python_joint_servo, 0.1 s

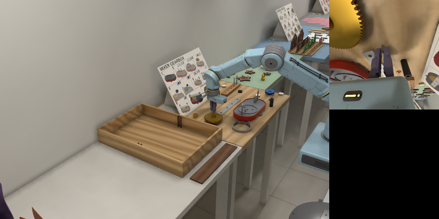R joints -25 53 -21 72 1 68 80, 673 155 878, 0 0 -100, 99 -12 0, 6. Torso joints 488. Base. Camera -121 1568 1702, 56 -70 -46, -79 -61 -4
arm.servo_j([-0.440, 0.933, -0.368, 1.262, 0.020, 1.188, 1.392])
arm.gripper.move(0.006)
torso.move(0.488)
base.move(0.000, 0.000, 0.000)

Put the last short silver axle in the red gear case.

arm.servo_j([-0.447, 0.909, -0.380, 1.275, 0.017, 1.204, 1.408])
arm.gripper.move(0.000)
